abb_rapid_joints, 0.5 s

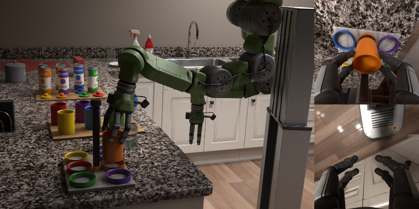R joints 0 -33 5 117 146 107 63, 246 -199 809, 0 0 -100, 12 99 0, 40, tips 18 -28 147, 18 28 146, -18 28 146, -18 -28 146. L joints 24 -2 65 49 41 -120 -50, 557 413 1034, 23 10 -97, -40 91 0, 52, tips 19 34 146, 18 -34 146, -18 -34 146, -18 34 146. Torso joints 826. Base. Camera 388 1614 1471, 3 -96 -26, -100 -3 3
T_ROB_R: MoveAbsJ [0.5,-33.3,4.9,116.7,145.9,106.7,62.6], vmax, fine, tool0;
T_ROB_R: g_MoveTo 39.6;
T_ROB_R: Set_thumb [18.4,-27.6,146.6];
T_ROB_R: Set_index [18.4,28.1,146.2];
T_ROB_R: Set_middle [-18.4,28.1,146.2];
T_ROB_R: Set_ring [-18.4,-28.1,146.2];
T_ROB_L: MoveAbsJ [24.4,-1.5,64.6,48.6,41.1,-120.0,-49.6], vmax, fine, tool0;
T_ROB_L: g_MoveTo 52.1;
T_ROB_L: Set_thumb [18.7,34.2,146.0];
T_ROB_L: Set_index [18.4,-33.9,146.4];
T_ROB_L: Set_middle [-18.4,-34.1,146.3];
T_ROB_L: Set_ring [-18.4,34.4,146.2];
Set_torso [825.7];
Set_base [0.0,0.0,0.0];

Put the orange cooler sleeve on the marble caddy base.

T_ROB_R: g_MoveTo 40.2;
T_ROB_R: Set_thumb [18.4,-27.8,146.7];
T_ROB_R: Set_index [18.4,28.4,146.3];
T_ROB_R: Set_middle [-18.4,28.4,146.3];
T_ROB_R: Set_ring [-18.4,-28.4,146.3];
T_ROB_L: MoveAbsJ [24.1,-1.5,62.0,49.1,38.6,-116.5,-51.4], vmax, fine, tool0;
T_ROB_L: g_MoveTo 37.5;
T_ROB_L: Set_thumb [18.5,23.7,143.9];
T_ROB_L: Set_index [18.4,-19.6,143.7];
T_ROB_L: Set_middle [-18.4,-17.7,143.1];
T_ROB_L: Set_ring [-18.4,19.0,142.9];
